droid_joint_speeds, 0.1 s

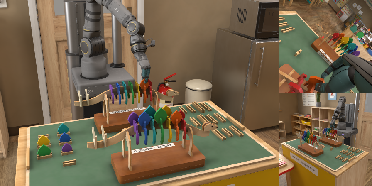R joints -27 1 -2 120 -27 32 47, 442 144 212, -8 1 -100, 100 -5 -8, 6, tips 13 25 104, 13 52 105, 6 36 59. Torso joints 497. Base. Camera 1560 -263 653, -87 30 -39, 32 95 0

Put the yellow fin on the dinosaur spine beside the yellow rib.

[0.02, -0.12, -0.02, -0.12, 0.16, 0.20, -0.22, 0.92, 0.000, 0.000, 0.000, 0.000, 0.000, 0.000, 0.000, 0.000, 0.000, 0.000, 0.000, 0.000, 0.00]
